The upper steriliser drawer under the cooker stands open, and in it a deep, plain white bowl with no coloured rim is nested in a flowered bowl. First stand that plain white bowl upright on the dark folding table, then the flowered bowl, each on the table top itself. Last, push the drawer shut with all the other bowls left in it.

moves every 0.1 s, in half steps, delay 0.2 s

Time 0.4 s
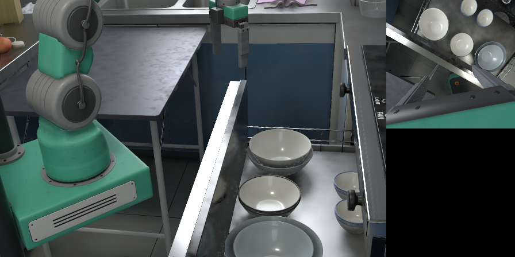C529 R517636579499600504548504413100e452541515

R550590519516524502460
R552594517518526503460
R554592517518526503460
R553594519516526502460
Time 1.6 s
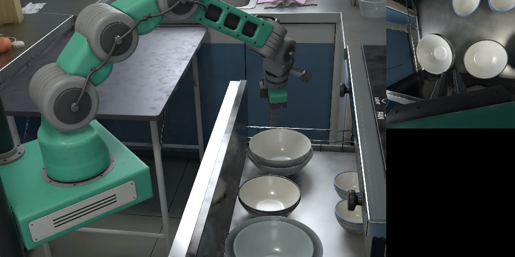C529 R547692590501595533498533405016e485575524

R523588516507510497500
R512572514504506498500
R506552512
R504528508
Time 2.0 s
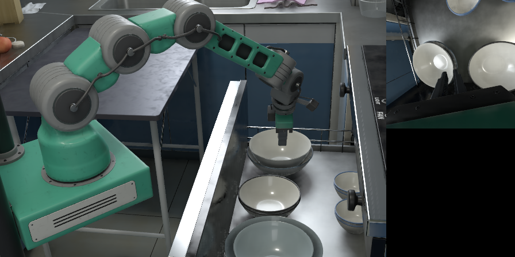C529 R552710593503593537490537408016e490590526

R502512504
hold
hold
R498518506
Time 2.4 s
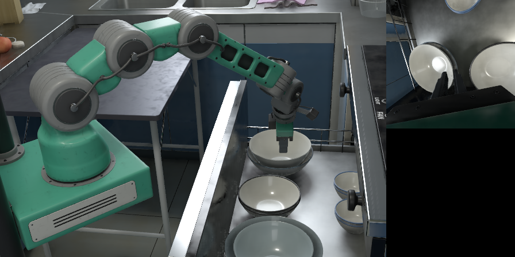C529 R553713594504593538490538408016e491593527

R498538513
R497554518
R499554519
R498550516
R502538518
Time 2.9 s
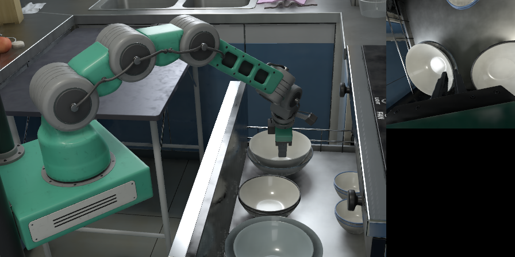C529 R552722597504593537490537408016e491603529

R503528520
R502524521
R503520520
R501522516
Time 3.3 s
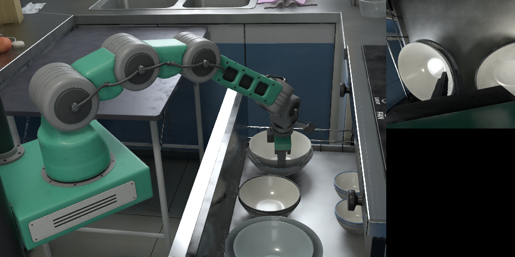C529 R553730602504593537490538408016e491612531

R501524513
R500522510
R501514506
R500506503
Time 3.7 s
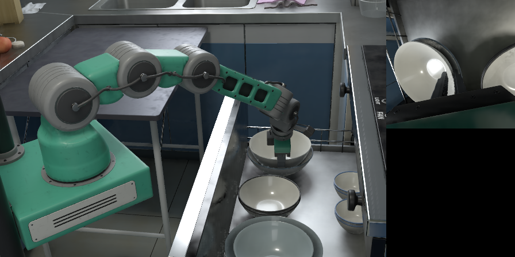C529 R553734604504593537490537408016e490619532

hold
R500498500500500500484
hold
R500500500
hold
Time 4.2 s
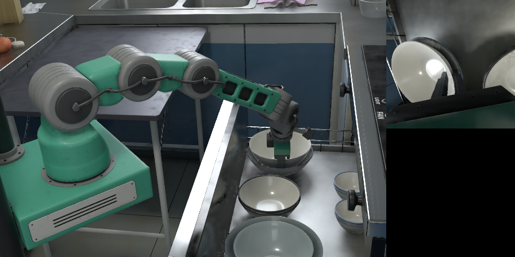C529 R553735605504593537490538408016e490620532

hold
hold
hold
hold
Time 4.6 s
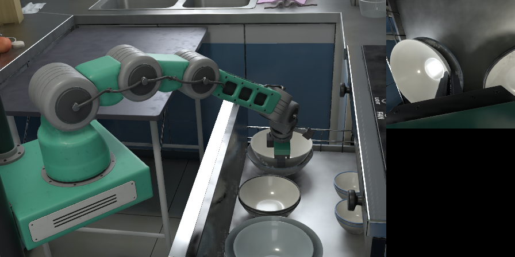C529 R553735605504593537491538408004e490620532

hold
hold
R503498500
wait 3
R501486491
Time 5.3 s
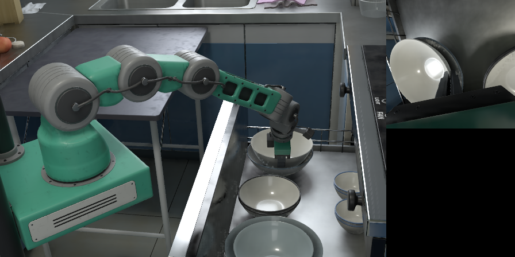C529 R553735605504593537491538408004e490620532

R501470486
R504448488
R509438494
R510440497
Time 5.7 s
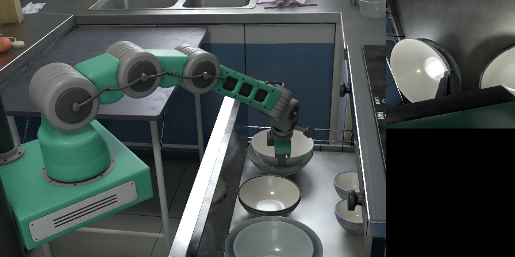C529 R553729602504593536490536407004e491614532

R507452497
R503472500
R503490500
R502496501
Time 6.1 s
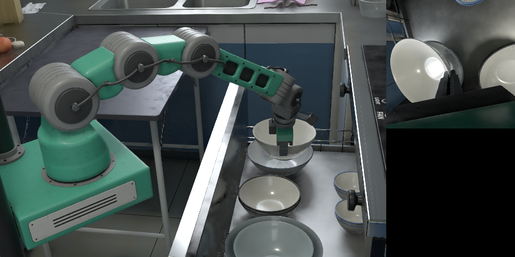C529 R554722601504593536490536407004e491606531

R502494501506500499500
hold
R502496501506500499500
R502496501506500499500
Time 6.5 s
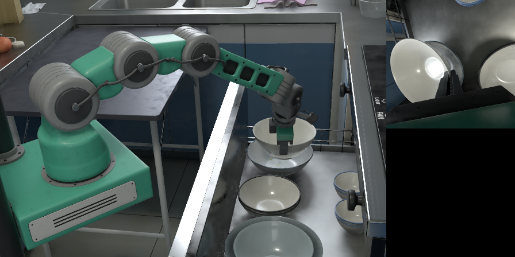C529 R554721601504593537490537408004e491606531

hold
hold
hold
hold
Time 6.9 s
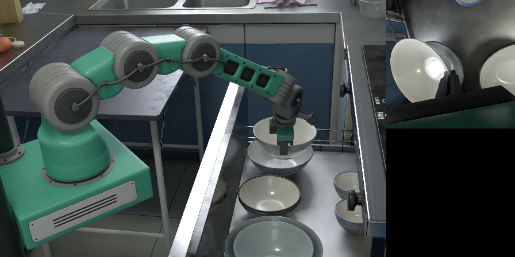C529 R554721602504593537490537408004e491606531

R500496503
hold
hold
R500494500506500499500
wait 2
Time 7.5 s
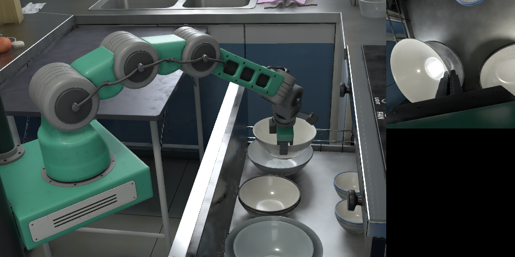C529 R554721602504592538490538408004e491606531

R502474501
R502448501
R503418502
R500404500
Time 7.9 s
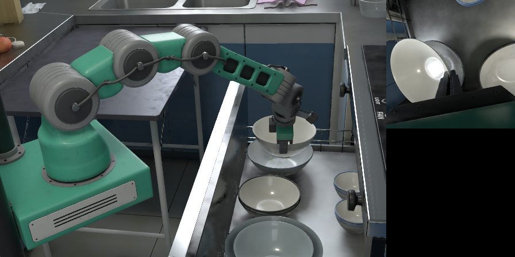C529 R554715602504592538490538408004e491601530

R500390500
R499384502
R496382505
R489384509
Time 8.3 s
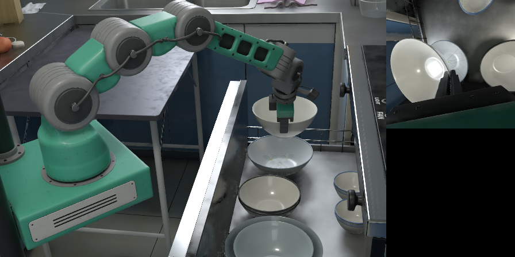C529 R554696602504592538490538408004e488586528

R476390517
R463396525
R447406536
R433420545
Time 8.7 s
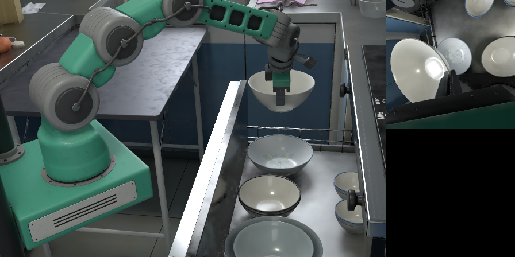C529 R550673605504592538490538408004e481571527

R421436552
R416448555
R412454557
R411458559
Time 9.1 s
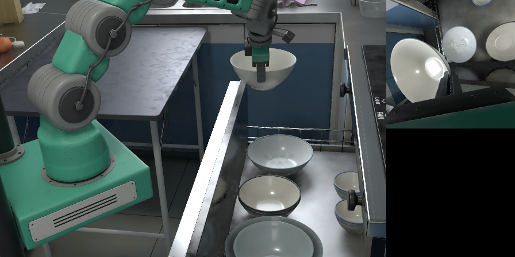C529 R532659616505593538490538408004e471561529

R411460559
R410462561
R410464561504498501500
R409468558
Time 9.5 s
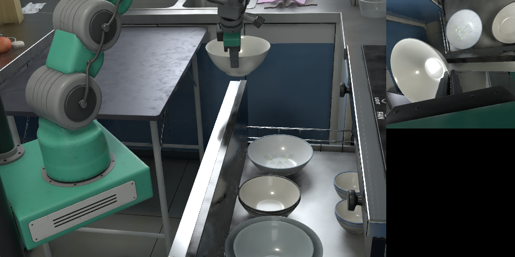C529 R513652629504593538490538408004e461555532

R408470559
R407474561
R407480564
R408486562
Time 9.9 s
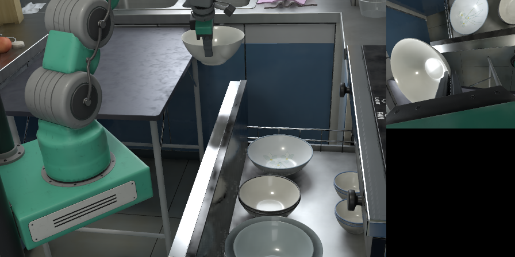C529 R495647639504593537490538408004e452554536

R407492561
R407494561
R407496561
R406496563
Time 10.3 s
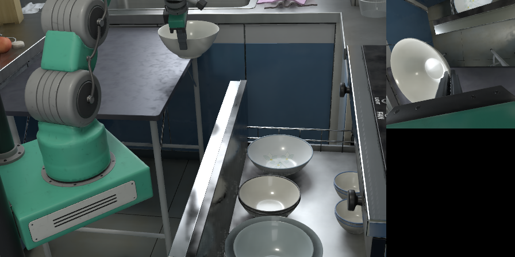C529 R473646654504593537490538408004e444556542

R406496563
R407496561
R410496561
R417502554
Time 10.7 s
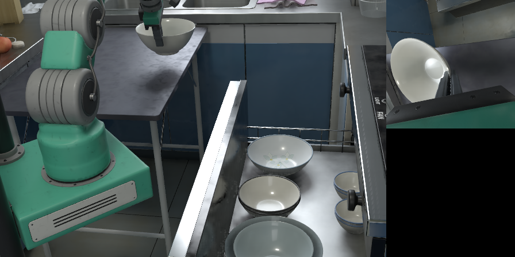C529 R453646666504593537490537408004e437562550

R442522540
R469540522
R490544507
R499532502
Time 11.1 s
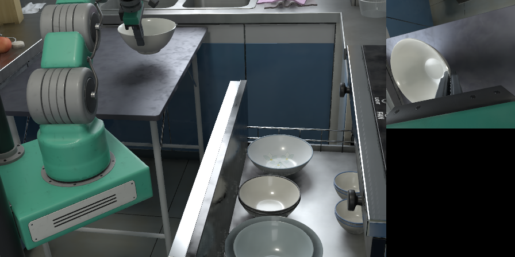C529 R443653673504593538490538408004e431569557

R500522500
R500516500
R500506500
hold
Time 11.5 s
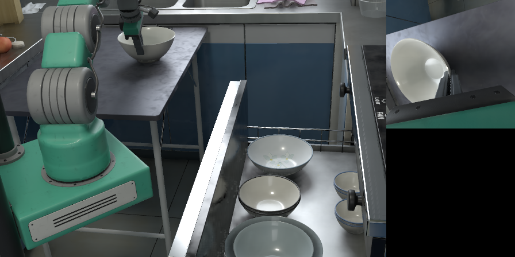C529 R442658673504592539490539408004e431571558

hold
R500502500497500500516
hold
hold
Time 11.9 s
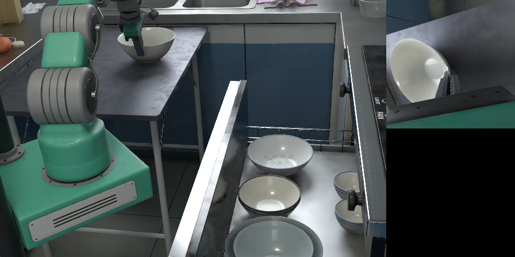C529 R442658673504593537491538408004e431572558

hold
hold
hold
hold
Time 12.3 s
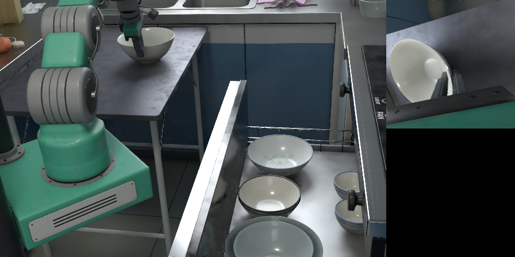C529 R442658673504593538490538408020e431572558

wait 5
R500480490
R498458482
R500434473
R507432463
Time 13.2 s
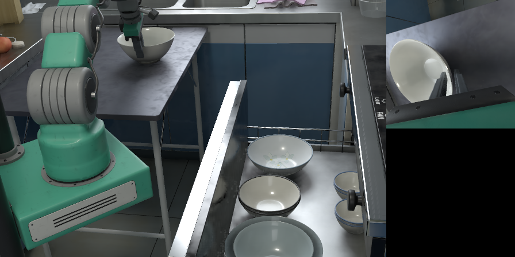C529 R442654672504592538490538408020e431569556

R532450452500500500500
R562478441
R583502439502502501500
R590512439503500500500
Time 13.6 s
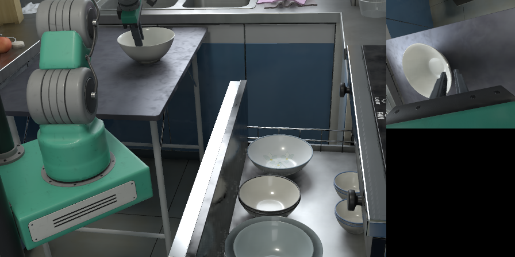C529 R449644662504592539491539408020e433558547

R592516438503500500500
R590518439
R590518439503500500500
R590518439
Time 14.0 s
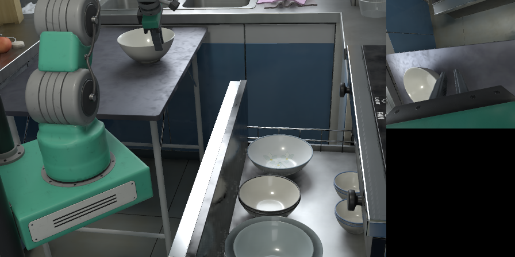C529 R465647651504591541490541409020e441552538

R593516439503500500500
R592518441
R590522439503500500500
R589524438
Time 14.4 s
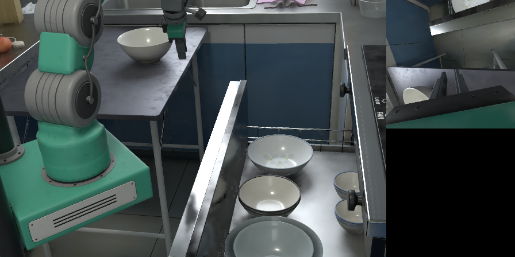C529 R485650639504590543491543410020e448550532

R587528437503502500500
R586530439
R583536436503500500500
R583540436
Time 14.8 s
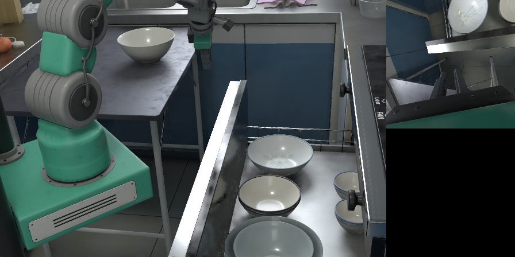C529 R503656626505589545490545411020e456551528

R579548434
R576550436503500500500
R573554436
R571558435
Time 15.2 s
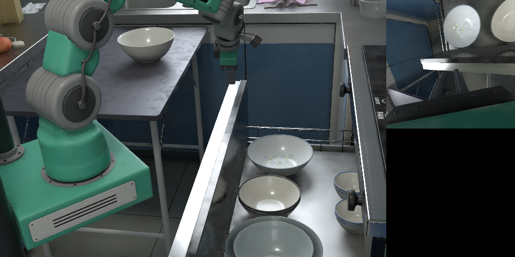C529 R520665613504589546491546412020e465555524

R568560436503500500500
R567562437
R564568442
R559578449501502498500
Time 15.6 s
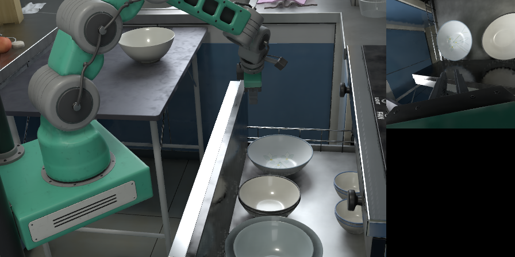C529 R535677599504588548491548413020e476563521

R551588460
R544596470
R533604485501500498500
R521604498
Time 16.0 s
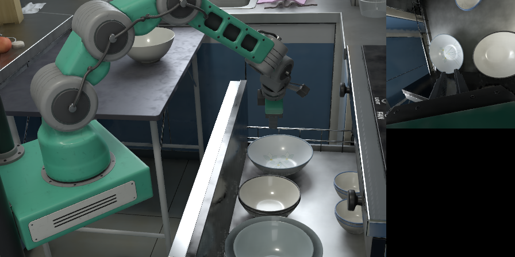C529 R547694590505587548491548413020e487577519

R513600509
R507590515501502498500
R502568514
R500546510
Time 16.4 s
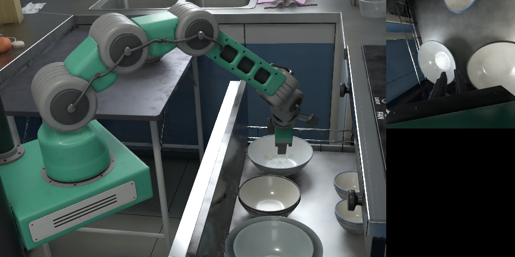C529 R551715590504587549491549413020e493595521

R501524506
R500508503
hold
Re508494503
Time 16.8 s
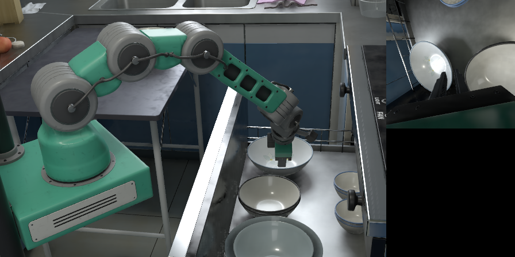C529 R552724591505587549491549414020e493601522

hold
hold
R501514508
R503530517
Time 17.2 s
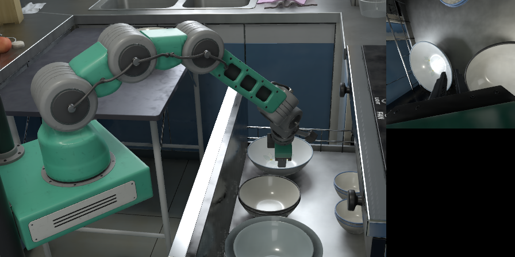C529 R552724591505587549490549414020e494600522

R501542523
R502542524
R502540521
R503536520
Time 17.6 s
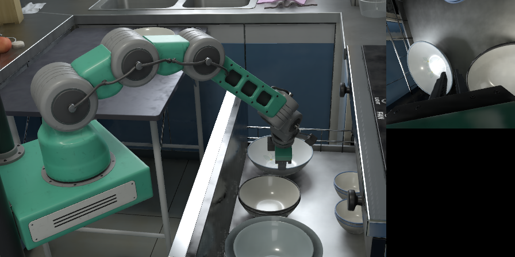C529 R552730595505587549491549413020e494609525

R502534518
R502532518
R503530517
R504524515
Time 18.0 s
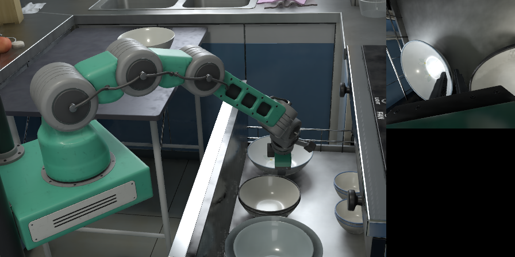C529 R552738599505587549490549413020e493619526

R501514508
R500504503
hold
R500502500500500500480
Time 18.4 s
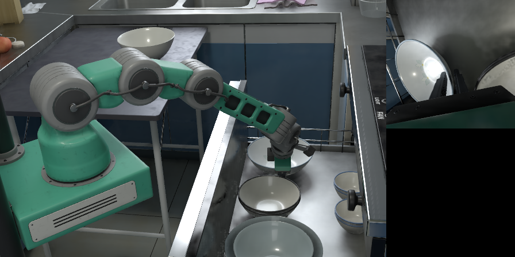C529 R553742602505587549490549413020e492624527

hold
hold
hold
hold
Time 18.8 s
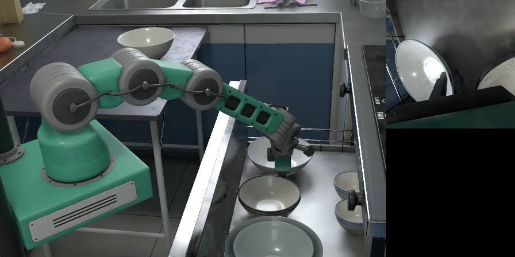C529 R553742602505587549490549413020e492625527

hold
hold
R498502499
hold
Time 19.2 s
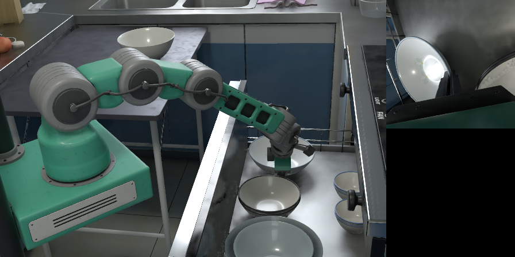C529 R553742602506587549491550414004e492624527

hold
R499486494
R503468490
R512446494
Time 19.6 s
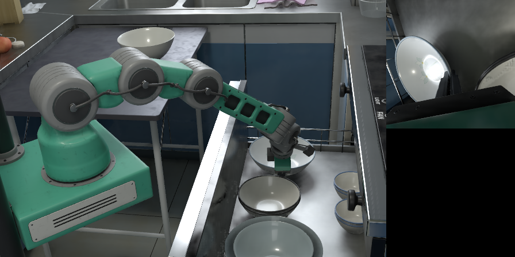C529 R552741600505588548490548413004e492623527

R518436498
R517440497
R512452497
R508470499
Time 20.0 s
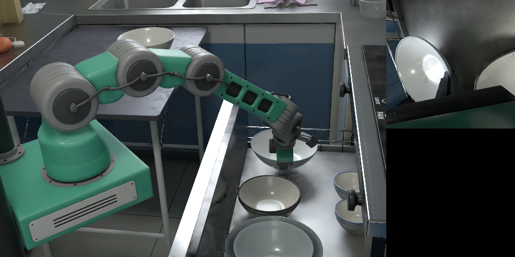C529 R554732599505588547490547413004e493613526

hold
hold
R502494504506500499500
R502494501507500497500
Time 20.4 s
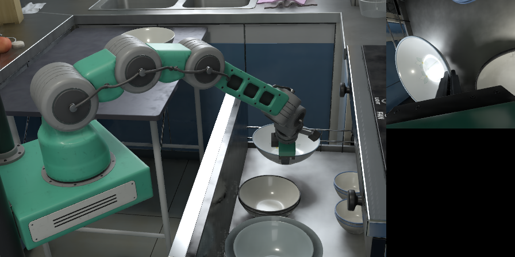C529 R555728599505588547490548413004e493611526

R502496501
R500496500506500499500
hold
hold
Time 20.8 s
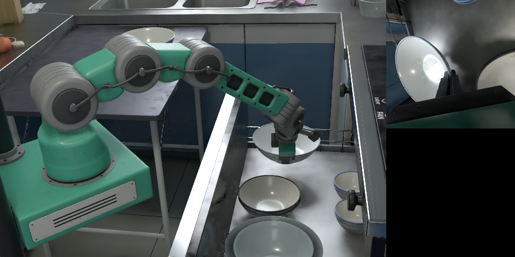C529 R555728599505587549491549413004e493611526

R500472500
R502446501
R503414502
R500400500
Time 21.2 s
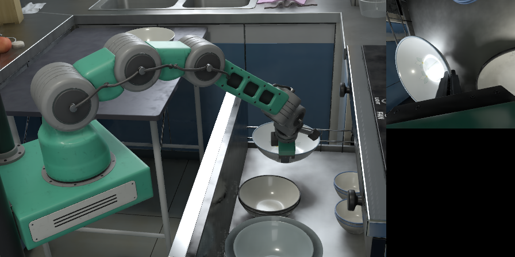C529 R556721599506587549491549413004e493606526

R502386501
R500382500
R494382501
R488378503
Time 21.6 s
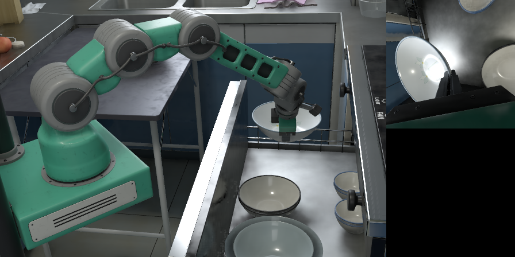C529 R555699599506587549490549413004e491589524

R470384503
R455390505
R434404507
R420414509
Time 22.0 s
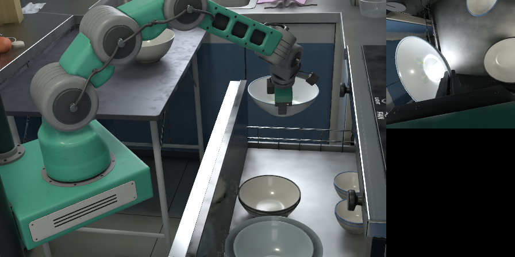C529 R550679600506587549490549413004e483571522

R404434510504498501500
R397446510
R390454509
R391456511
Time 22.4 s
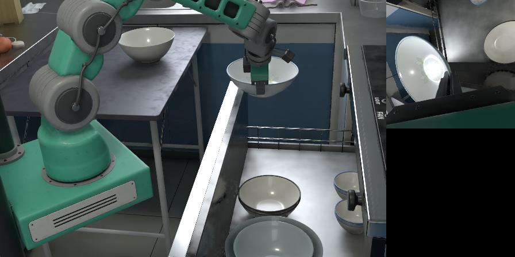C529 R528664601506587549491550414004e468554519

R389460511
R390462509
R389464511
R387468510
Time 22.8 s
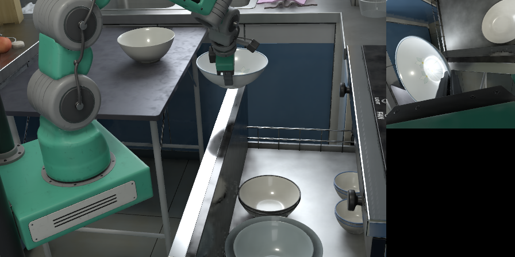C529 R508657603506587549491549414004e453544515

R387474510
R384478510
R384486510
R384492510
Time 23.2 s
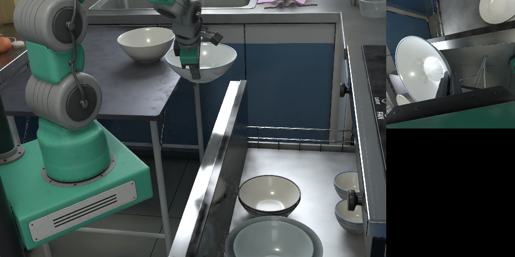C529 R481652605506587549490549414004e439538509

R383494512
R384494510
R384496510
R384496510
